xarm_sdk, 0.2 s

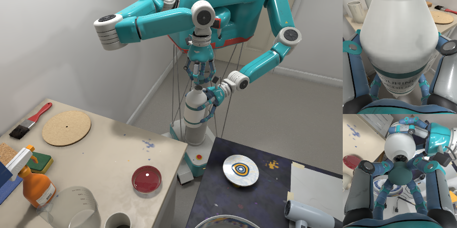R 395 -277 271, 15 -2 -99, 70 71 10, 34, tips 0 -23 123, 24 0 122, 0 24 123, -24 0 123. L 395 -277 126, 11 -96 -27, -68 -27 68, 102, tips 0 58 123, 58 0 123, 0 -58 124, -58 0 124. Camera 953 -634 760, -64 29 -72, 40 92 2
right.set_servo_cartesian([394.9, -277.0, 271.4, 174.5, 6.7, 134.5])
right.set_gripper_position(229)
right.move_thumb(0.0, -23.3, 122.5)
right.move_index(24.2, 0.0, 122.3)
right.move_middle(0.0, 24.0, 122.8)
right.move_ring(-23.6, 0.0, 122.7)
left.set_servo_cartesian([395.0, -277.3, 126.3, 111.9, -43.0, -8.6])
left.set_gripper_position(690)
left.move_thumb(0.0, 58.1, 122.8)
left.move_index(57.7, 0.0, 122.7)
left.move_middle(0.0, -57.7, 123.7)
left.move_ring(-58.3, 0.0, 123.6)

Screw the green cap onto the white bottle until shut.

right.set_servo_cartesian([391.2, -276.1, 255.4, 174.5, 6.7, 134.4])
right.set_gripper_position(130)
right.move_thumb(0.0, -1.4, 111.0)
right.move_index(-4.8, 0.0, 105.1)
right.move_middle(0.0, -6.2, 105.5)
right.move_ring(6.8, 0.0, 104.5)
left.set_servo_cartesian([394.9, -276.9, 127.2, 111.8, -43.1, -8.6])
left.set_gripper_position(590)
left.move_thumb(0.0, 32.6, 122.2)
left.move_index(19.2, 0.0, 118.6)
left.move_middle(0.0, -17.8, 117.8)
left.move_ring(-18.4, 0.0, 117.7)
